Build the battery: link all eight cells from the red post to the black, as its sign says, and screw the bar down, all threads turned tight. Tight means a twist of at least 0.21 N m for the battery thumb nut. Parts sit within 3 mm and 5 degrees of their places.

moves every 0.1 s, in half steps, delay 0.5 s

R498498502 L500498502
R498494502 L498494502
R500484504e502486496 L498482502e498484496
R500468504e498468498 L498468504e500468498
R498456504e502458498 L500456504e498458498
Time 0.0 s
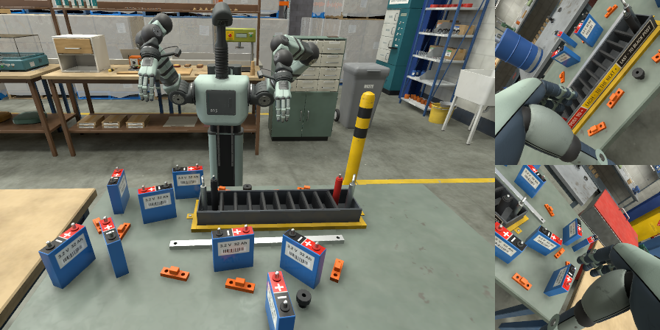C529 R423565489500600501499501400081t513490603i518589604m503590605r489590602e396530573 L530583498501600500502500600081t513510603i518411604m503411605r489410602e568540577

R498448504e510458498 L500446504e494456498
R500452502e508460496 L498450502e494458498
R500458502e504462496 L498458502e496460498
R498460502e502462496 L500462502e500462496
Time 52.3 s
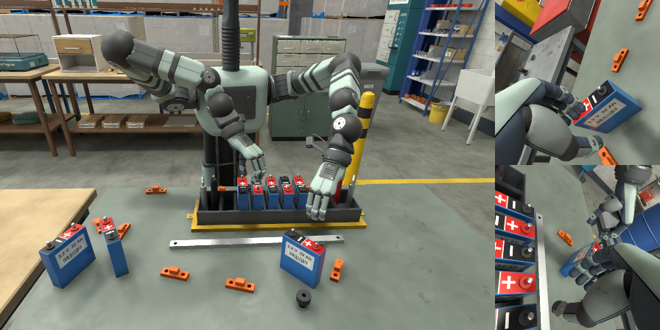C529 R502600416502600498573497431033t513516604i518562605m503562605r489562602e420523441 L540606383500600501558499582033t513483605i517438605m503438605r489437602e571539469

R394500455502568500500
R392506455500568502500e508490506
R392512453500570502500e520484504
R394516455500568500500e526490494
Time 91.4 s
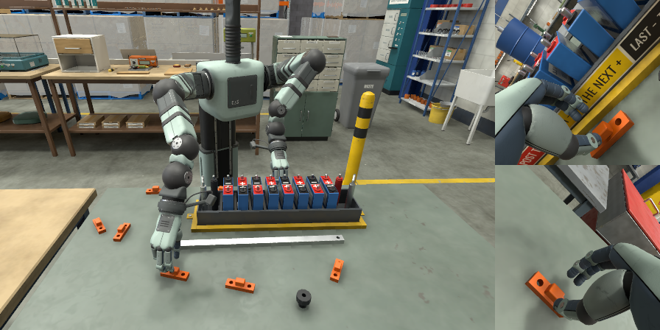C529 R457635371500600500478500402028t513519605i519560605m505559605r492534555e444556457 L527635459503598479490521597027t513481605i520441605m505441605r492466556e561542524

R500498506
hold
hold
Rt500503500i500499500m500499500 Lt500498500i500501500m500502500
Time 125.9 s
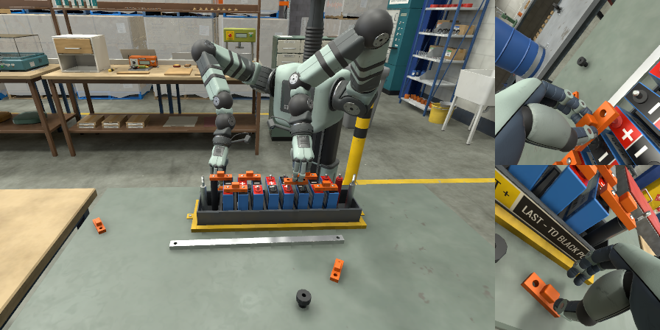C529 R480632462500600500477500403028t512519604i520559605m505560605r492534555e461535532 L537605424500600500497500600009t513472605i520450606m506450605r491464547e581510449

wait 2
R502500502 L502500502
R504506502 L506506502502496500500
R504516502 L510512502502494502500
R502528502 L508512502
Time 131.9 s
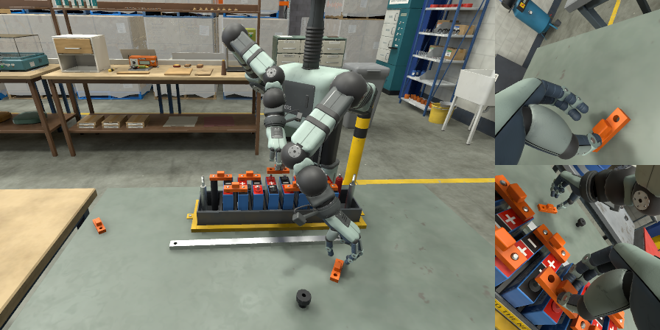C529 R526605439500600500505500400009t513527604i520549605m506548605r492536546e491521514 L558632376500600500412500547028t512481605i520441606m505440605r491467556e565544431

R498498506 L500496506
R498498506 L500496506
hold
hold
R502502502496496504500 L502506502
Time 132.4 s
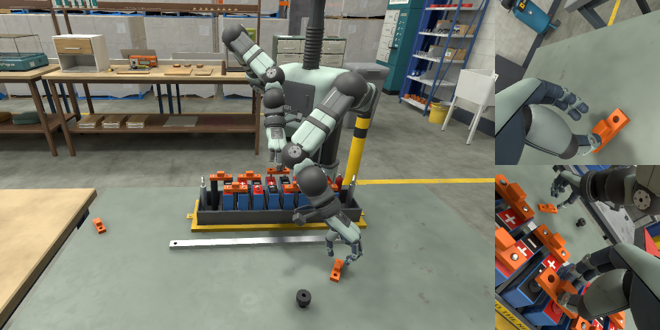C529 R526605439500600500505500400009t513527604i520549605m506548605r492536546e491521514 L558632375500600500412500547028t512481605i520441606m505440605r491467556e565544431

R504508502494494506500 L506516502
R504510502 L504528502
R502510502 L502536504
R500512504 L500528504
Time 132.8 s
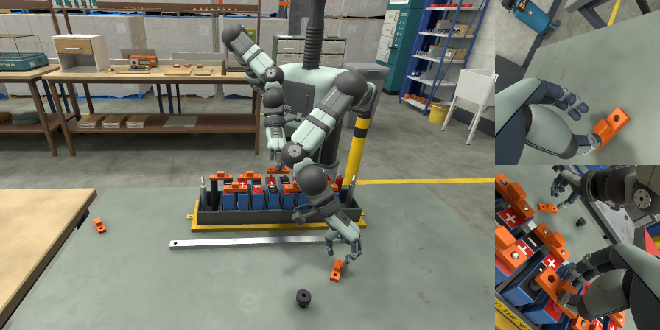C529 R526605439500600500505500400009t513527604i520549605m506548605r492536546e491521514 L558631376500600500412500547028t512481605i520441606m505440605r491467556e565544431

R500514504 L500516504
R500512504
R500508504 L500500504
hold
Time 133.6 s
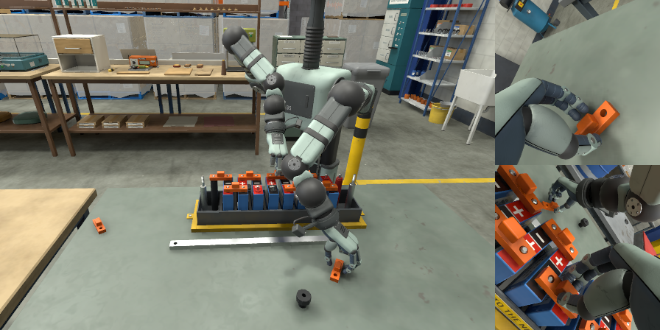C529 R526610439497600498507498400009t513527604i520549605m506548605r492536546e491523512 L559640376500600500412500547028t512481605i520441606m505440605r491467556e565550430

Rt500499500i500501500m500501500 Lt500494500i500506500
Lt500494500i500506500m500505500
Rt500500499i500501500m500501500 Lt500494500i500506500m500505500
Rt500499500i500502500m500501500 Lt500494500i500506500m500505500
Rt500496500i500505500m500506500 Lt500499499i500501499m500505500
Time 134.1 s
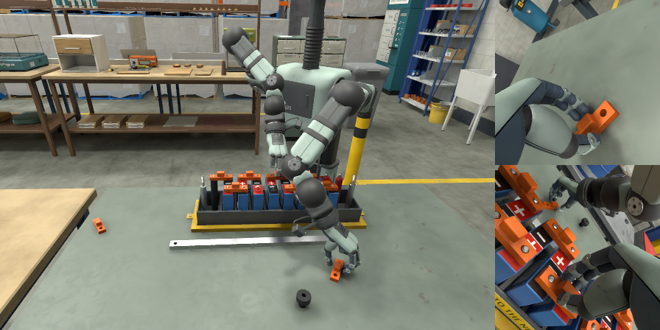C529 R526610439497600498507498400010t513526604i520549605m505548605r492536546e491523512 L559640376500600500412500547024t512479605i520443606m505442605r491467556e565550430

Rt500493500i500508500m500510499r500499504 Lt500496499i500504499m500501500
Rt500495500r500497505 Lt501489496i499506498m500503498r500499499
Rt500498500m500505500r500498506 Lt502482494i499509497m500505497r500500497
Ri500502500r500499505 Lt502479492i498510496m500507496
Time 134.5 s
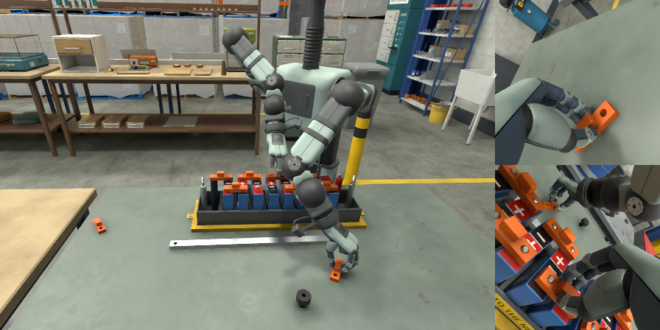C529 R526610439497600498507498400013t513524604i520550605m506550606r492536546e491523512 L559640376500600500412500547012t512473605i520449606m505448605r491467556e565550430

Rr500500504 Lt503481493r500500498
R500492504 L502490504r500500498
R500480504 L502478504m499508497r500500498
R500470504 L500470502r500500498
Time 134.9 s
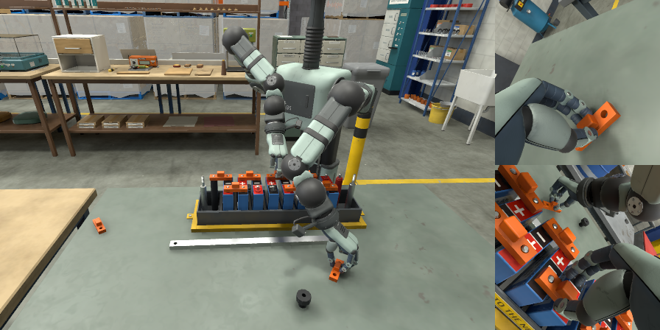C529 R526610439497600498507498400027t513519604i520558605m506559605r492534550e491523512 L559640376500600500412500547010t512472605i520450606m505449605r491466555e565550430

R500468504 L500468504
R500476502 L500476504r500499498
R500488502
hold
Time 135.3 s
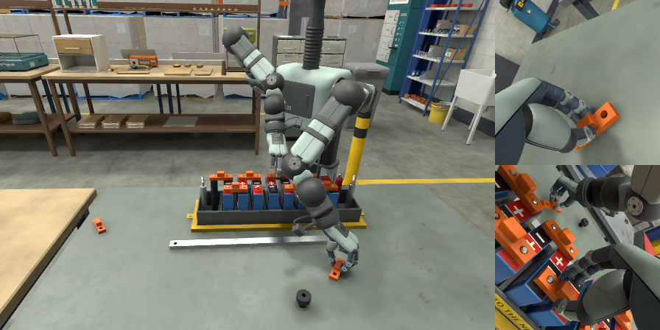C529 R526609439497600498507498400028t513519604i520559605m506560605r492534555e491523512 L559639376500600500412500547009t512471605i520451606m505449605r491466552e565549430

Lr500499498
L502498504
hold
hold
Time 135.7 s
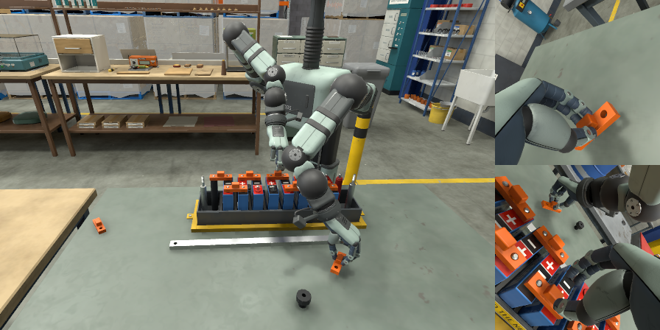C529 R526603439497600498507498400028t513519604i520559605m506560605r492534555e492519515 L559634376500600500412500547009t512471605i520451606m505449605r491466549e565545431

B500499502
B501496508
B502493518
B503489527
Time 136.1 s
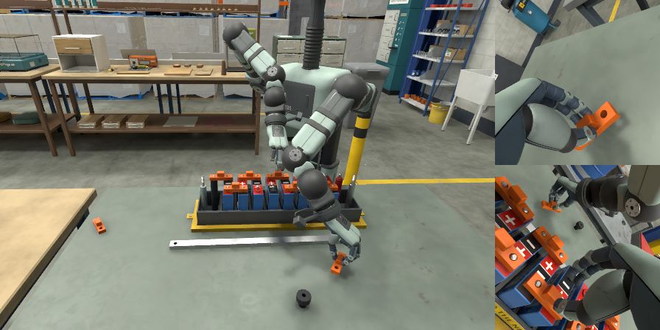C529 R526603439497600498507498400028t513519604i520559605m506560605r492534555e492519515 L559634376500600500412500547009t512471605i520451606m505449605r491465548e566545431

B504486536
B506482544
B507479551
B508477558
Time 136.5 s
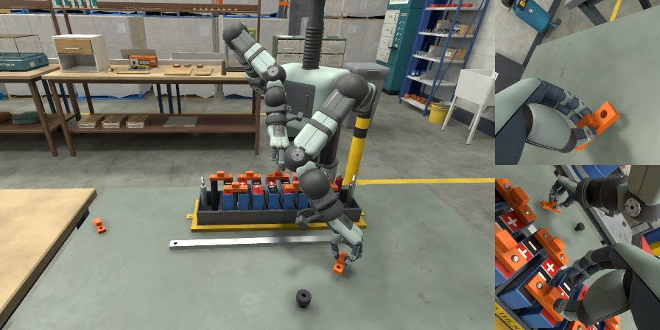C529 R527603439497600498509498400028t513519604i520559605m506560605r492534555e491519515 L561634376500600500411500546009t512471605i520451606m505449605r491465547e566545431

B508475564
B509472570
B510470574
B511470576
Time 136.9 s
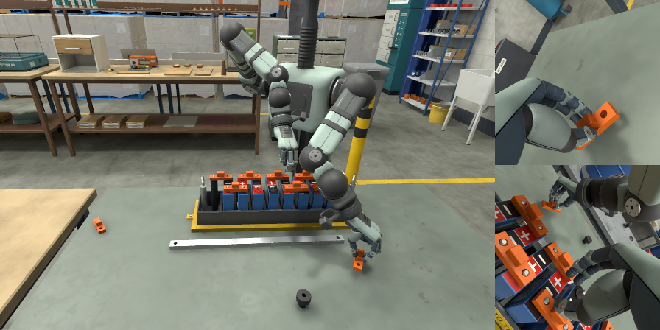C529 R533603437497600497521498402028t513519604i520559605m506560605r492534555e489519509 L574634379500600500406500535009t512471605i520451606m505449605r491465547e572545434

B511469578
L498498502 B511469579
B511469579
B511469578
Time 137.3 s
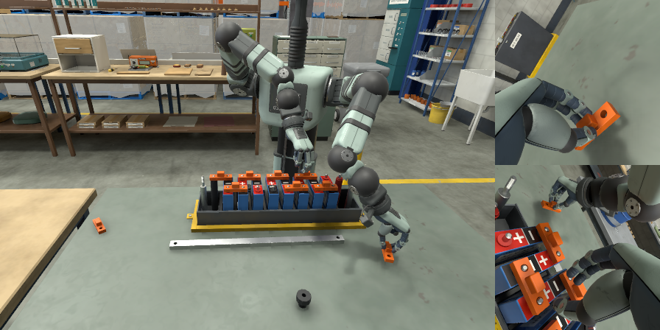C529 R544603436498600497540498409028t513519604i520559605m506560605r492534555e486520498 L596634387500600500401500515009t512471605i520451606m505449605r491465547e582545441

Lt504481493i498510496m500508496r500499499 B510470575
B509472571
B509474567
B508476561
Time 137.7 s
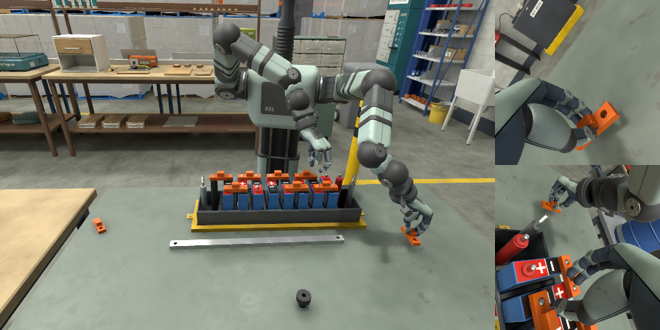C529 R558603438499600496564498423028t513519604i520559605m506560605r492534555e486520480 L622634405500600500401500488009t512471605i520451606m505449605r491465547e595545454

B507478556
B506480549
B505484541
B504487532
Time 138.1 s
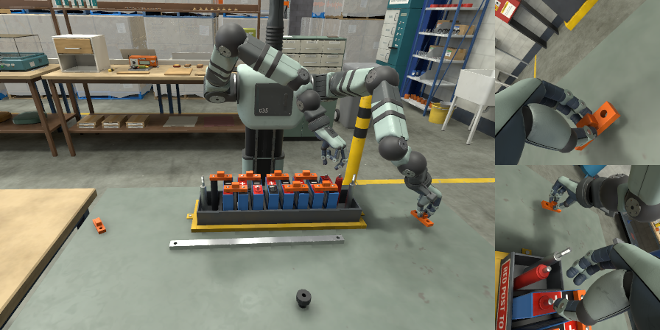C529 R568603442500600496578498437028t513519604i520559605m506560605r492534555e489520471 L636634423500600500405500468009t513472605i520451605m505450605r491464547e600545464

B503491523
B502494513
B501498505
hold
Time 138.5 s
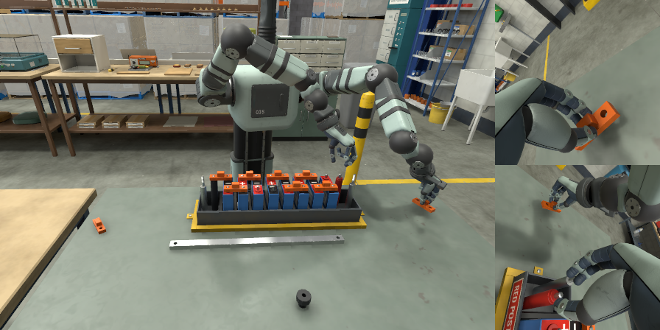C529 R576603447500600496587498451028t513519604i520559605m506560605r492534555e493520461 L646634439500600500412500453009t513472605i520451605m505450605r491464547e604545474

hold
hold
hold
hold
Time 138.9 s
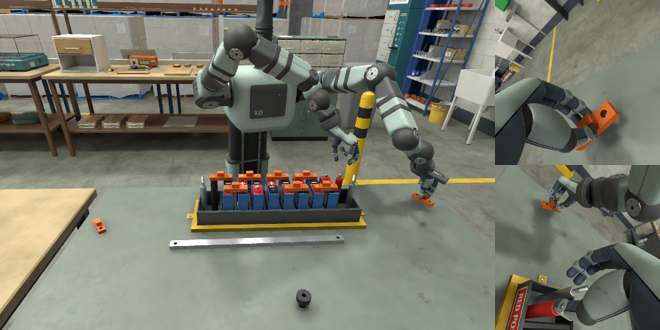C529 R578603449501600496590498456028t513519604i520559605m506560605r492534555e495519458 L649634445500600500415500448009t513472605i520451605m505450605r491464547e605545479

Re504494508
Re510482526
Re516474536
Re516474540
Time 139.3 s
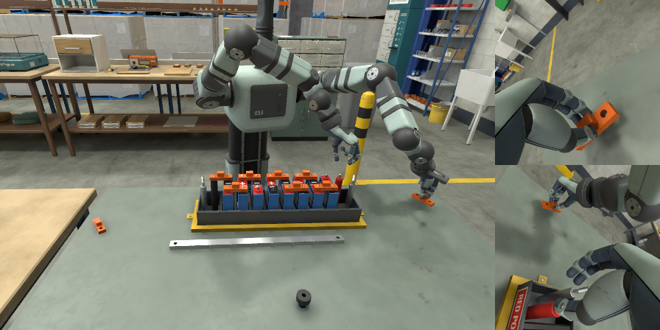C529 R578603449501600496590498456028t513519604i520559605m506560605r492534555e495519457 L649634445500600500415500448009t513472605i520451605m505450605r491464547e605545479

R488498496500504500500e508482528 L490492502500506500500
R472500486500508500500e492490506 L476486500500516500500
R446498470500516498500 L452470498500532500500
R418498455500526498500 L428454499500550500500
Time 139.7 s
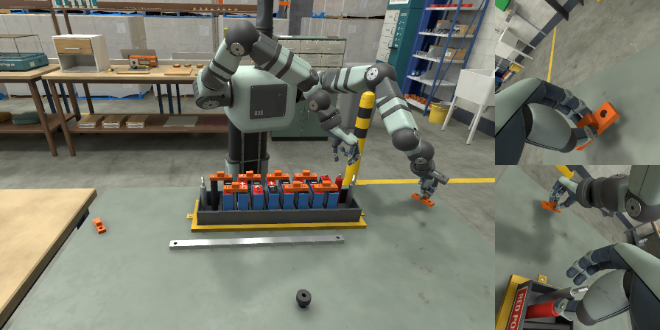C529 R578603449501600496590498456028t513519604i520559605m506560605r492534555e497516463 L649634445500600500415500448009t513472605i520451605m505450605r491464547e605545479

R398496449500532500500 L412440501500562498500
R392498449500536500500 L406434501500566500500
R390498449500536500500 L406432501500568500500
R390498451502536500500 L408432499500568500500
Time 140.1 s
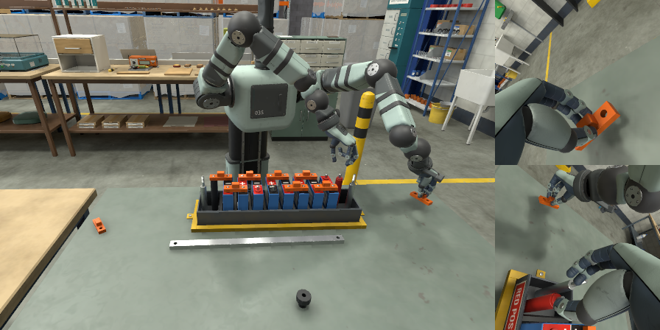C529 R575604447500600496588498452028t513519604i520559605m506560605r492534555e497512466 L646632445500600500410500456009t513472605i520451605m505450605r491464547e605542480

R390500453502536500500 L408432497500568500500
R388500457500536500500 L406432499500568500500
R388498461500536500500e436498499 L408438501500568500500e499460560
R388498465500536500500e434502501 L408446501500568500500e506472556
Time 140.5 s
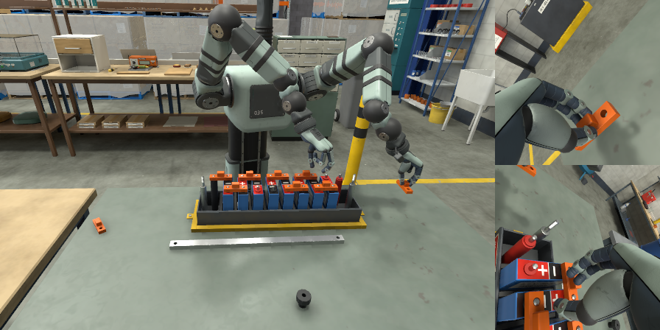C529 R553603435500600497573498432028t513519604i520559605m506560605r492534555e485508464 L627619444500600500400500502009t513472605i520451605m505450605r491464547e602525488

R386500467500536500500e436502505 L408460499500568502500
R386500469500536500500e438502507 L408476497500568500500
R386500473500536500500e438504509 L410494497500568500500
R384502475500536500500e438508511 L410508499502568500500
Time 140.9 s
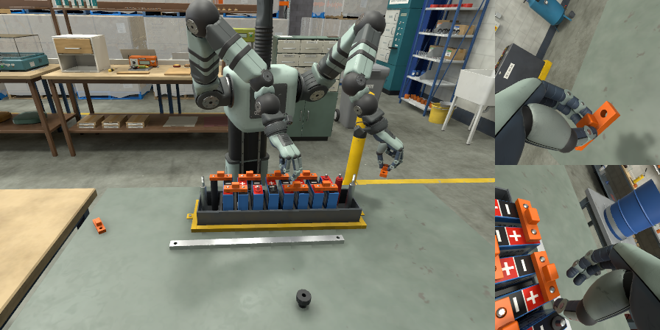C529 R528604424500600498552498414028t513519604i520559605m506560605r492534555e470506463 L607604443500600500415501552009t513472605i520451605m505450605r491464547e598510501

R384508479502536502500e440514511 L420522499500560500500
R384516485502536500500 L436534499500548500500
R384524487500538500500 L460530500500530502500
R382530489500538500500 L482518502500514502500
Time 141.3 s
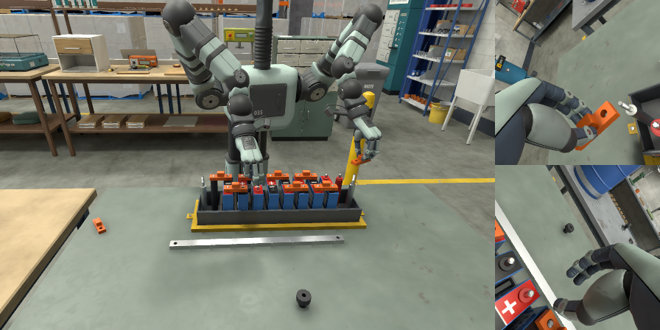C529 R503604416499600498526499403028t513519604i520559605m506560605r492534555e455506464 L587597443501600499453501588009t513472605i520451605m505450605r491464547e599505511

R384534493500536500500 L496510504
R380538497500536500500 L500504504
R380540501500536500500 L500500504500500500500
R380542503500536500500 L500498502
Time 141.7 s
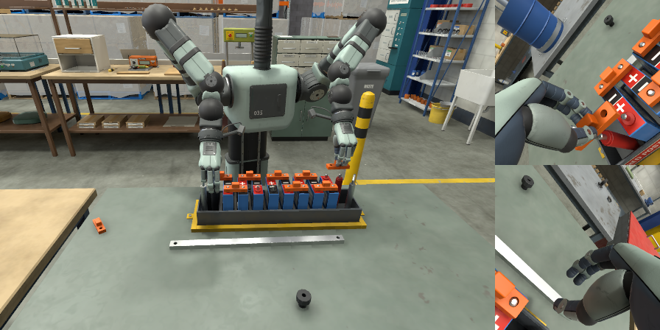C529 R477607412499600500498500400028t513519604i520559605m506560605r492534555e440509467 L571603442500600500492500600009t513472605i520451605m505450605r491464547e602508509

R378542505500536502500
R378542509500536502500e474522504
R378538513498536500500e502502494
R378534515498536500500e526492478
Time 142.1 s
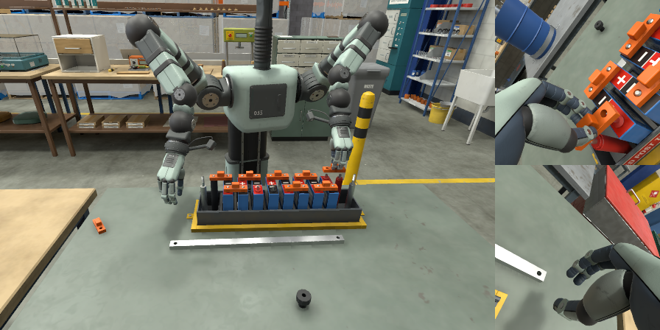C529 R450615410500600501470501405028t513519604i520559605m506560605r492534555e428515469 L569605442500600500496500600009t513472605i520451605m505450605r491464547e603510507

R382528517500534500500e532496468
R390522519500532500500e522506470
R412514517500526500500e504512482
R446506512500516500500
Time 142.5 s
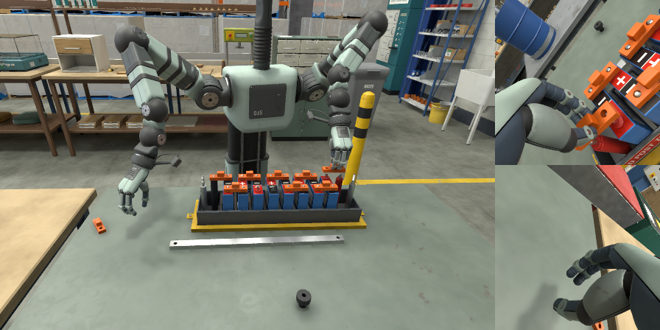C529 R423625410500600501445501417028t513519604i520559605m506560605r492534555e418522471 L569604442500600500496500600009t513472605i520451605m505450605r491464547e603510506

R474502510498508500500
hold
R502498504
hold
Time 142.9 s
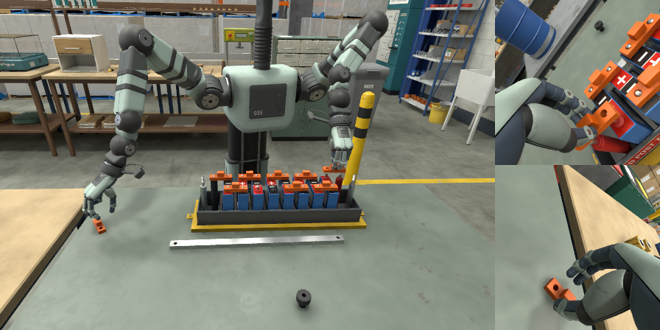C529 R397631414500600501426501433028t513519604i520559605m506560605r492534555e423522466 L569605442500600500496500600009t513472605i520451605m505450605r491464547e603510506

hold
hold
hold
R504498504 L504500504
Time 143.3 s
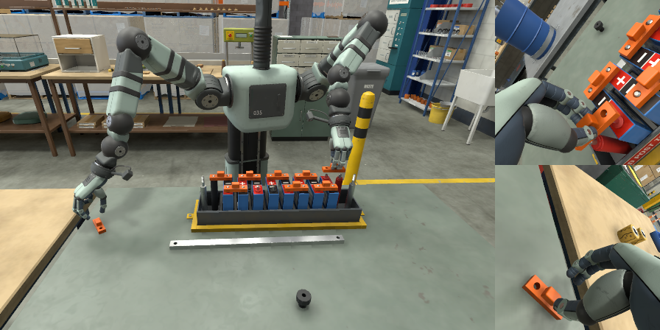C529 R392632415501600500422501437028t513519604i520559605m506560605r492534555e422523466 L569604442500600500496500600009t513472605i520451605m505450605r491464547e603510506

R506498504 L506500504
hold
hold
hold
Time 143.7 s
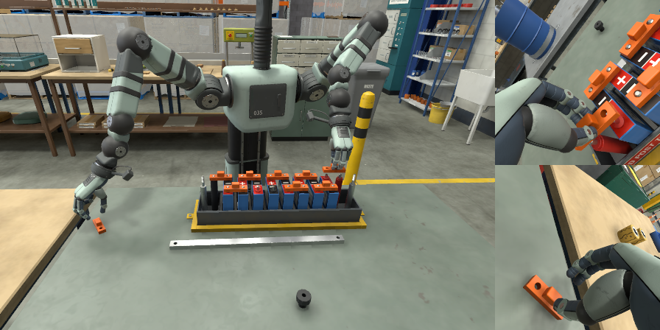C529 R392632414501600500422500437028t513519604i520559605m506560605r492534555e422523466 L569605442500600500496500600009t513472605i520451605m505450605r491464547e603510506

R498506504 L500506502500496502500
R498516506 L500514504502492502500
R498528504500498502500 L500514502502494502500
R500534502 L500512502
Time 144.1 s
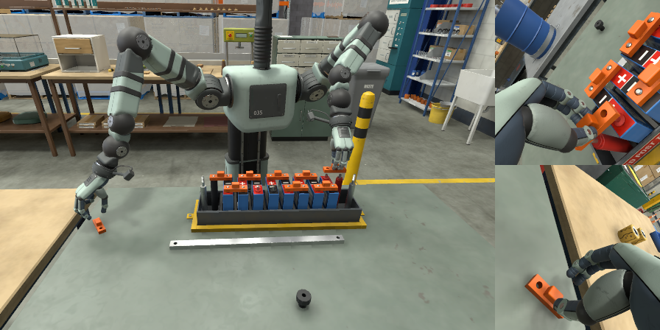C529 R392632415501600500422500437028t513519604i520559605m506560605r492534555e422523466 L570605442500600500496500600009t513472605i520451605m505450605r491464547e603510507

R502528502500500500500 L502514502
R502514504 L502514504
R502504504 L502510504
L502508504
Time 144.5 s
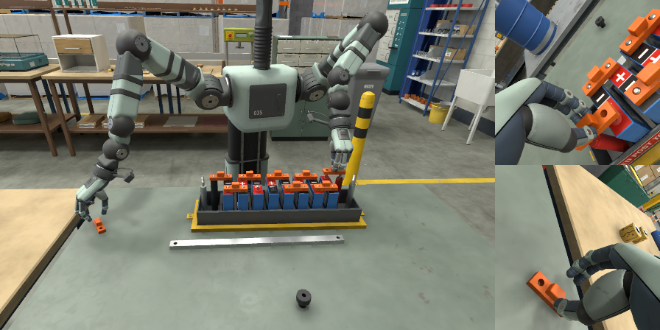C529 R392635415500600500422500437028t513519604i520559605m506560605r492534555e421524465 L569607442499600501493499600009t513472605i520451605m505450605r491464547e603510505

hold
hold
Rt500502500i500499500m500498500 L502502502t503485496i498508498m500506498
Rt500505500i500496500m500495500 Lt501495499i499503499m500502499
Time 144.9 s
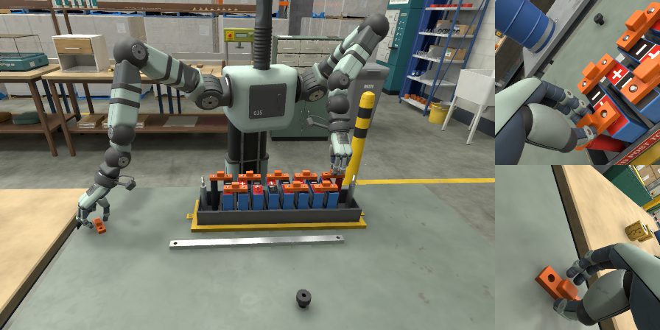C529 R392640415500600500423500437028t513519604i520559605m506560605r492534555e419529463 L569610442498600501492499600009t513472605i520451605m505450605r491464547e603512503

Rm500495500 Lt500501500i500499500m500499500
Rt500504500i500496500m500495500
Rt500504500i500496500m500495500 Lt500501500i500499500m500499500
Ri500496500m500495500 Lm500498500
Rt500504500i500496500m500494500 Lt500502500i500497500m500496501
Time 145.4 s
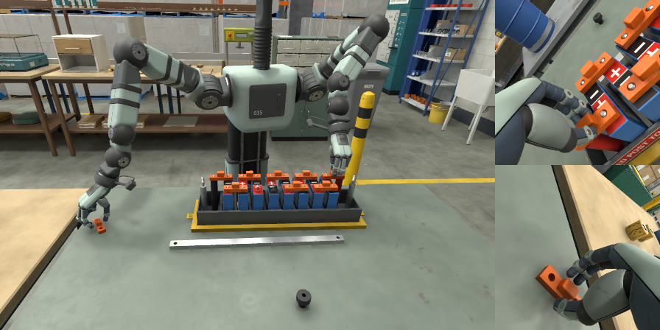C529 R392640415500600500423500437027t513519604i520559605m506559605r492534555e419529462 L569611442498600501492499600009t513472605i520451606m505450605r491464547e603512502

Rt500504500i500496500m500494500 Lt500507499i500493500m500491501r500501502
Rt500499500i500496500m500500499 Lt500509499i500491500r500502505
Ri499495500 Lt500505499i500494499m500496500r500502506
Rt500506498i499499499m499496498 Li500498500r500502505
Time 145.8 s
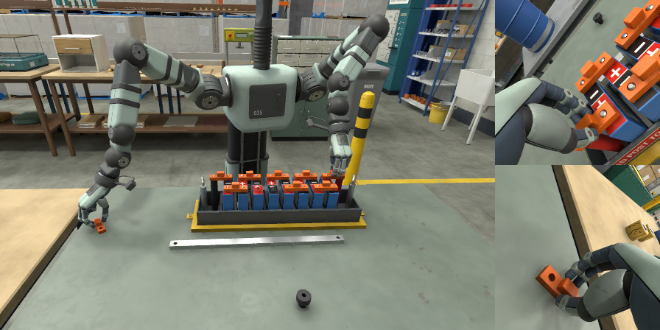C529 R392640415500600500423500437016t513525604i520554605m506553605r492534555e419529462 L570611442498600501492499600012t512474605i520449606m505449604r491464547e603512502

Rt501514496i499497498m499492498r500500498 Lr500501504
Rt502520494i499495498m499490497
Ri499493497r500500497 Lr500500502
R502496502m500490496 L500494502
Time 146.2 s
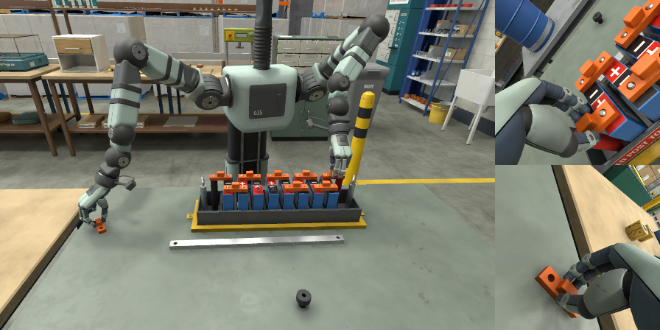C529 R392640415500600500423500437012t513525605i521550605m506550606r492534555e419529462 L570611442498600501492499600024t512479605i520443606m505442605r491465549e603513502

R504486502i498492497r500500498 L500480502
R508470500m499490495r500500498 L502462502
R526446498500498500500r500500498 L510452496500498500500
R548424494500496500500e550440510 L520452484500496500500
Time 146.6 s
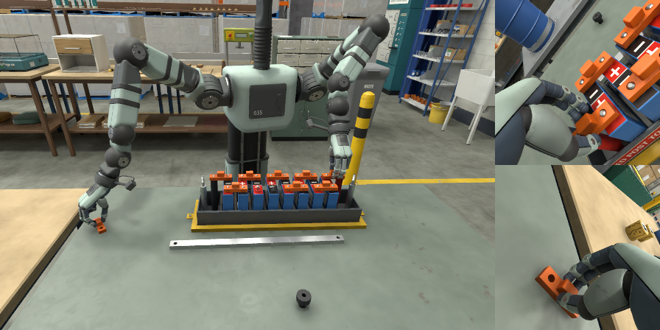C529 R392640415500600500423500437009t513527604i520550605m505549606r492534553e419529462 L570611442498600501492499600028t512481604i520441606m505441605r491467555e603512502

R572414489500494500500t501518494r500500498e574430507 L544470456500492500500
R592412485500492500500 L565490429500490500500
R602412485500490500500 L577500411500488500500
R600412489500488500500t500517494r500501499 L579500405498488498500
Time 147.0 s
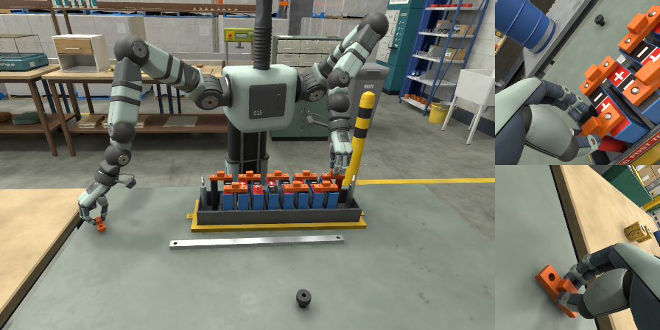C529 R393638415500600500423500437009t513527605i520549605m506548606r492534551e421527463 L569607442498600501492499600028t512481604i520441606m505441605r491467555e602510505

R600418495500486500500 L581498405498486498500
R600428497500484500500 L579498409498486498500
R602450499500482500500 L575500413498488498500
R602472501500482500500m500490495r500501499 L569502421498488498500
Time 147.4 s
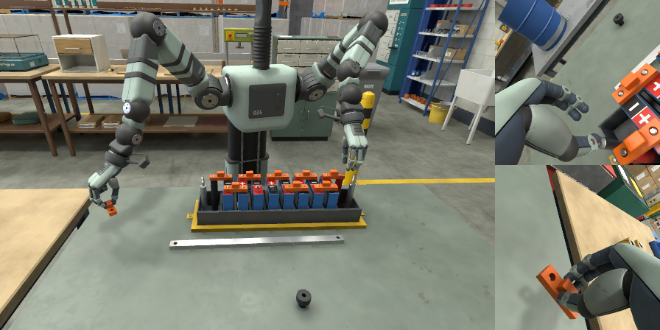C529 R407620412500600500426500433009t513527605i519550605m504548605r492534549e435512466 L578600432499600501487498599028t512481604i520441606m505441605r491467555e604511506

R602488501500480500500 L548504444
R604496503500478500500 L528504470496496498500
R604498509500478498500 L512500490
R604498515500476498500 L502496502498498500500
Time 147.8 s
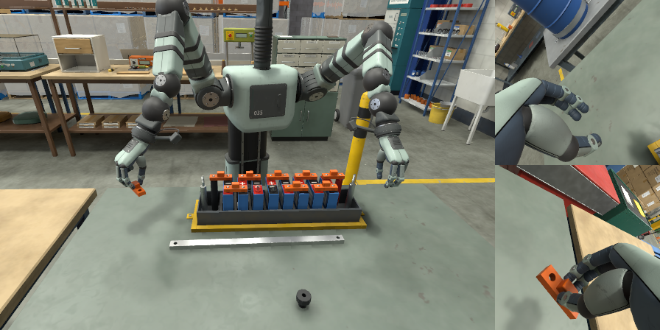C529 R430602410500600500433500425009t513527605i519550605m504548605r492535548e450501476 L596600410499600501477499597028t512481604i520441606m505441605r491467555e604518496

R604498515500474500500e532500502
R604498515500472500500
R604498517500470500500t499517494i499493498r499501500
R604500519500470498500
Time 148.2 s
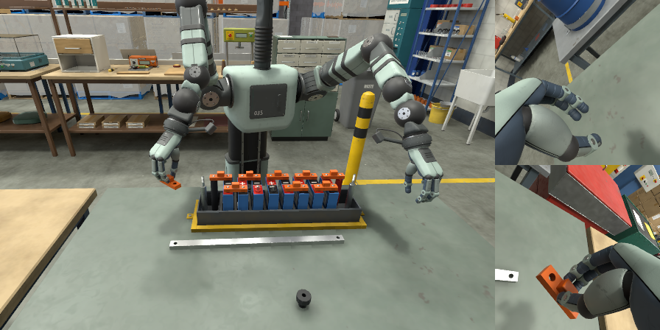C529 R453599410499600500446500416009t513527605i519550605m505548605r492535547e462498479 L607602397500600501471499596028t512481604i520441606m505441605r491467555e602526487

R606500523500468498500
R604500527500468500500
R598506529500468500500
R588514527500470500500
